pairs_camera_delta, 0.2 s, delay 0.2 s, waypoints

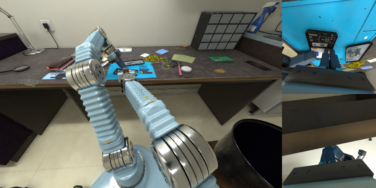R -103 -146 621, -21 -46 86, -98 15 -16, 0. L -120 -188 658, 51 59 63, 14 -78 61, 9. Camera 347, 0 -72 -69

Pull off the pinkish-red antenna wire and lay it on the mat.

R: position x=+0 y=+7 z=+6 rotation rx=-1.5 ry=+0.7 rz=+0.3 | L: position x=-2 y=+7 z=+0 rotation rx=-6.7 ry=-1.0 rz=+0.5 grip=+1
